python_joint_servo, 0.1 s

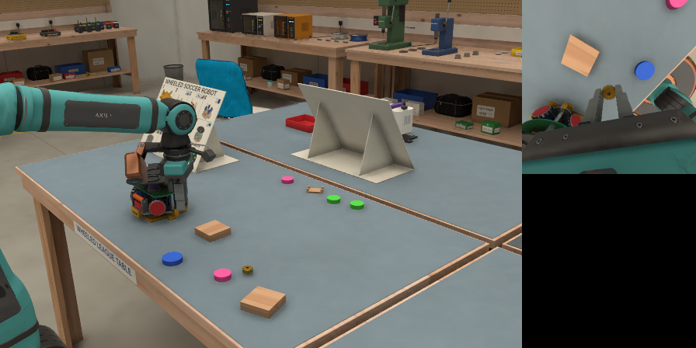R joints -5 -17 121 0 77 -135, 472 34 114, 0 -1 -100, -65 -76 1, 23. Base. Camera -100 -1189 670, 52 78 -34, 82 -56 -4
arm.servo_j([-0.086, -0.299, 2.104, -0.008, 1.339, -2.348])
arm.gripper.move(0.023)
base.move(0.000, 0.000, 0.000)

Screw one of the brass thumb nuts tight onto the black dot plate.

arm.servo_j([-0.248, -0.261, 2.011, 0.000, 1.390, -2.511])
arm.gripper.move(0.000)
